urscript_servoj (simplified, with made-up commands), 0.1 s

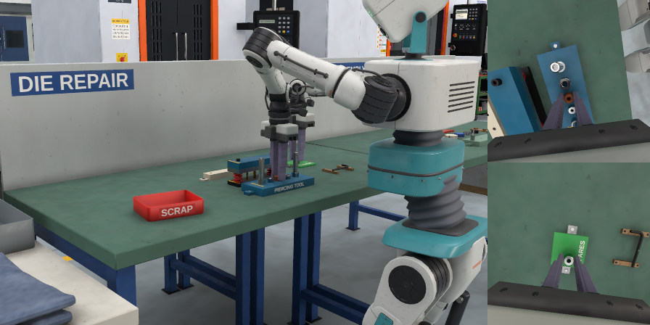R joints 87 26 -90 54 -91 88 -55, 611 -234 33, -1 0 -100, -99 12 1, 28. L joints 115 16 -126 95 114 -62 142, 458 71 41, 0 0 -100, -97 23 0, 23. Torso joints 375. Base. Camera -593 1431 448, 65 -73 -21, -75 -66 1
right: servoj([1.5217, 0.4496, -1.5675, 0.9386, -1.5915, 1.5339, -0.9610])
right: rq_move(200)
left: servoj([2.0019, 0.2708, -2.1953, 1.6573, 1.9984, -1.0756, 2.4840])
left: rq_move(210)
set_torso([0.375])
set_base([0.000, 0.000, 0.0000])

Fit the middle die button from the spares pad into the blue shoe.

right: servoj([1.5212, 0.4634, -1.5649, 0.9600, -1.5918, 1.5271, -0.9536])
right: rq_move(242)
left: servoj([1.9998, 0.2826, -2.1676, 1.6625, 1.9819, -1.1041, 2.3646])
left: rq_move(235)
set_base([0.000, 0.000, -0.0002])
